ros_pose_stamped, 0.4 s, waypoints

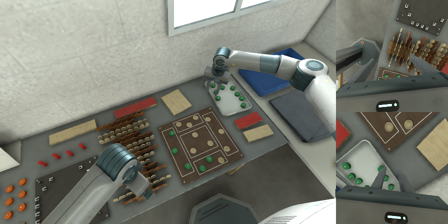R 739 -182 61, 0 1 -100, 74 67 0, 42. L 405 361 218, 0 0 -100, 90 43 0, 128. Base. Camera 245 292 880, 50 -19 -85, -41 -91 -3
right_pose: {position: {x: 0.7387, y: -0.1820, z: 0.0610}, orientation: {x: -0.407, y: -0.914, z: -0.002, w: 0.001}}
right_gripper: {position: 0.0424}
left_pose: {position: {x: 0.4046, y: 0.3607, z: 0.2178}, orientation: {x: 0.535, y: 0.845, z: 0.000, w: 0.001}}
left_gripper: {position: 0.1280}
base: {forward: 0.0000, left: 0.0000, turn_left: 0.000}

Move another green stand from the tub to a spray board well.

right_pose: {position: {x: 0.7603, y: -0.2370, z: 0.0441}, orientation: {x: -0.420, y: -0.908, z: 0.002, w: 0.001}}
left_pose: {position: {x: 0.4046, y: 0.3606, z: 0.2175}, orientation: {x: 0.535, y: 0.845, z: 0.000, w: 0.001}}
